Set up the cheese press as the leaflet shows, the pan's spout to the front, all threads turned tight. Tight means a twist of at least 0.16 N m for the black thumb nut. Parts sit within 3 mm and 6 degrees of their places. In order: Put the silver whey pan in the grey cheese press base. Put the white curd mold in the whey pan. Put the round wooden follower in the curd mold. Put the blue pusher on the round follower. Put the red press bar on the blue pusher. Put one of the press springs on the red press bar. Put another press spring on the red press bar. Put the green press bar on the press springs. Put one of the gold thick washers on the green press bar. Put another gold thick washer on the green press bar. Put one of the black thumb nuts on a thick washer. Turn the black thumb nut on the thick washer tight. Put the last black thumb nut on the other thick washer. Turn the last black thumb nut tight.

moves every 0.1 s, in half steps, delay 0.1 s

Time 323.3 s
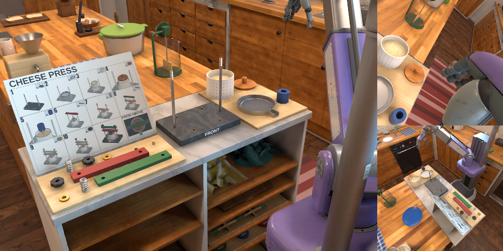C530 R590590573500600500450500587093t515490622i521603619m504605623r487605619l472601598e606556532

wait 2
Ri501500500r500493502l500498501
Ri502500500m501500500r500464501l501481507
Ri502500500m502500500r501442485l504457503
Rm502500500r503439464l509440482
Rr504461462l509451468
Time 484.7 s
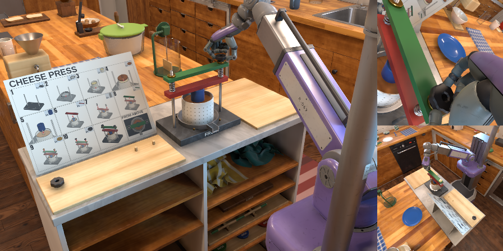C530 R525619562500600499407500536016t517523605i517572605m507534583r491531575l483531566e560580537

R502498498502630500500m500499496r500499496l501499496
R502498498502632500500i501492497m500499496r500499496l501499496
R502498498502634500500m500499496r500499496l501500496
R502498498502634498500m500499496r500499496
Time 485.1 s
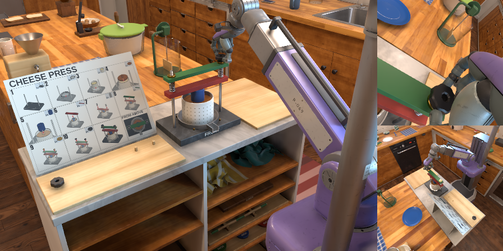C530 R525619561499600499465501594015t517523605i517572605m507533578r491529571l484530561e551581520

R500498498502636498500m500499496r500499496l500500498
R500498498500634498500t501504499i501496499m500500499r500500499l500500499
R500498498500634498500t500501500i500501500m500501502r500501502l500500502
R500498498500608498500t500499500l500500502
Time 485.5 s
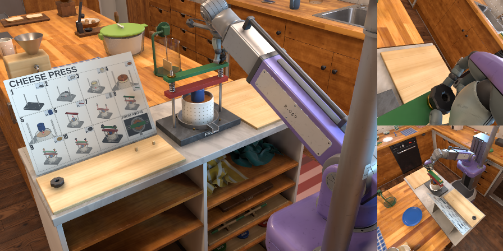C530 R525619561499600500551501586015t517523605i517573605m507532574r492529568l483530558e531580517

R500498498500562496500
R502500500498494498500t500499500i500500499m500500501
R504498500498428498500t500499501i500501500
R506498499498384500500t499496502i499503500
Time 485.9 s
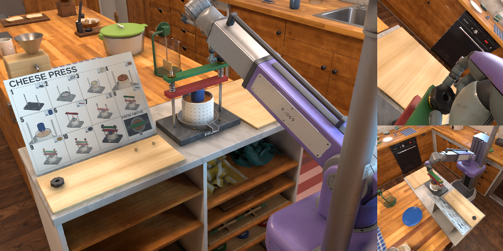C530 R525619561500600500572500569017t516522605i517575605m507533577r492530570l483530560e521580523

R506500499500370500500
R504500500500366502500m500500502r500500501l500500502
R504498500500366502500m500502506r500501503l500501506
R504496502500364502500m500503507r500500504l500501505
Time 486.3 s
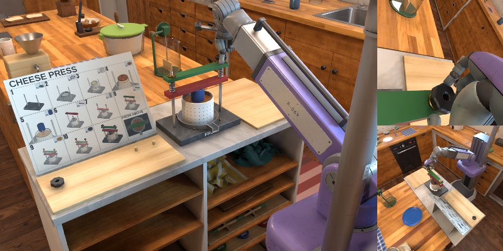C530 R525619561501600499496501600022t516518607i516578605m507533578r492530571l483530561e539581516

R502496502500364504500t501500500m500503507r500500504
R502498504500366504500t501503498i500496500m499502505r500501504l499502507
R502498502500364504500t501504498i501495500
R502496502500392504500t501504498i501495500
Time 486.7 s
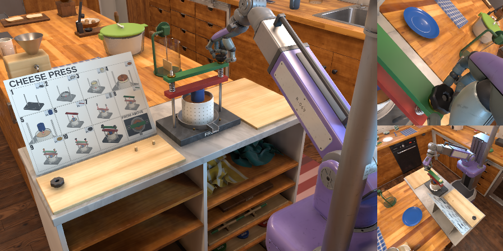C530 R525619562501600499420501560021t516519606i516576605m506536586r492530577l483532568e556581526

R502496502500438504500t501504499
Rt500501500i500499499
R502498500t499503499i500496498m500500499r500500499l500500499
R502498500498526500500t500505499i501493497m501498496r500499496l501499496
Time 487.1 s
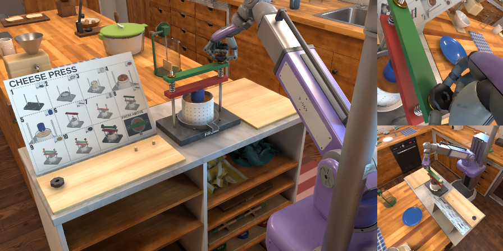C530 R525619562500600500403500526018t517522605i517574606m506536586r492531578l482532570e560580537

R502500498498574500500t500507498i501491497
R502498496500614500500m501498496r500499496l502499496
R502498496502632500500t500507498m500498496r500499496l502500496
R502498498502634500500t501507498m500498496r500499496l501500496
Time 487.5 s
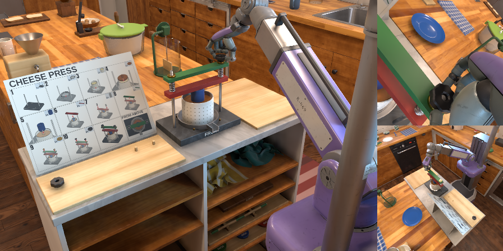C530 R525619562500600499428501570015t516523604i517572605m507534582r492530574l483531566e558581528

R502498498502636500500m500499496r500499496l501499496
R500498498502636498500m500499496r500499496l500499496
R500498498502636498500m500499496r500499496l500500496
R500498498502634498500m500499496r500499496
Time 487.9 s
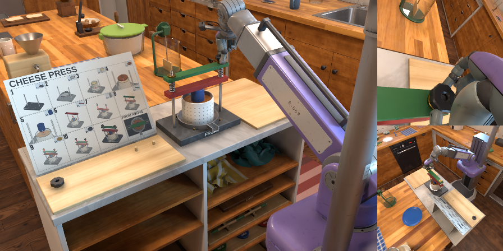C530 R525619561499600499509501600014t516523604i517572605m507532577r492529570l483530560e542581516

R500498498502634498500m500500496r500499496l500500498
R498496498500610498500
R498496498500562498500m500500497r500500497
hold
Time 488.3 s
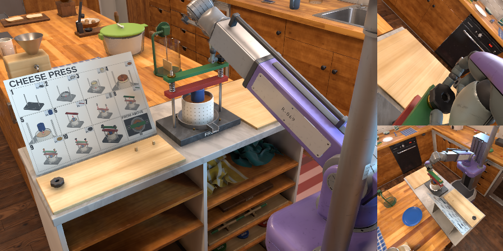C530 R525619561499600501577500564014t516523604i517573605m507532573r492528566l483531557e522580522

hold
Ri501491497m500501498r500501498
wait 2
Rt501503499i501496499m500500501
Rt500501500i500501500m500499501r500499500
Rt500499500
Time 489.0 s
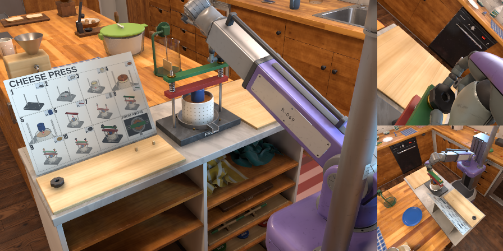C530 R525619561500600501579500561015t516523604i517573605m507532570r492529564l483531557e520580524

R502498500498492498500
R504498500498450500500t500499500i500500499
R504500500498404500500t500498501
R506500499500374502500t499496502i499503500
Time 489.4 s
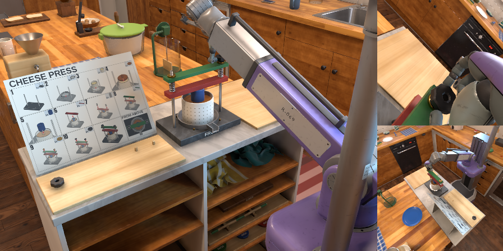C530 R525619561500600499566501575016t516522605i517575605m507531570r493528565l483531557e522580522

R506500499502368502500i499504500
R504498500502366502500i500503500m500501503r500501502l500500502
R504498502500364502500t501499500i500501500m500502509r499501506l500499505
R504496502500364502500i500499500l499501506
